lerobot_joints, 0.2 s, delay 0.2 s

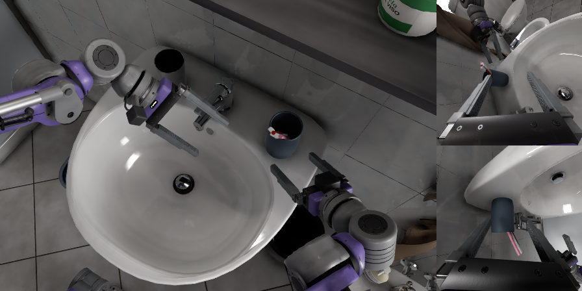R joints 29 33 117 61 82 -86, 571 -286 88, 46 69 -56, -79 61 11, 80. L joints -12 18 109 51 67 48, 502 -114 157, 15 -78 -61, -72 33 -60, 80. Torso joints 285. Camera 251 -310 798, 35 24 -91, 53 -85 -2
{"right_j1.pos": 28.8, "right_j2.pos": 33.1, "right_j3.pos": 117.2, "right_j4.pos": 60.6, "right_j5.pos": 82.5, "right_j6.pos": -85.7, "right_grip.pos": 100, "left_j1.pos": -12.0, "left_j2.pos": 17.8, "left_j3.pos": 109.0, "left_j4.pos": 51.1, "left_j5.pos": 67.3, "left_j6.pos": 48.4, "left_grip.pos": 100, "t1.pos": 284.7}

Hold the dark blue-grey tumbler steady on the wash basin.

{"right_j1.pos": 29.3, "right_j2.pos": 38.3, "right_j3.pos": 118.9, "right_j4.pos": 68.1, "right_j5.pos": 82.8, "right_j6.pos": -93.7, "right_grip.pos": 100, "left_j1.pos": -12.3, "left_j2.pos": 23.3, "left_j3.pos": 111.9, "left_j4.pos": 61.8, "left_j5.pos": 63.9, "left_j6.pos": 57.0, "left_grip.pos": 100, "t1.pos": 284.7}
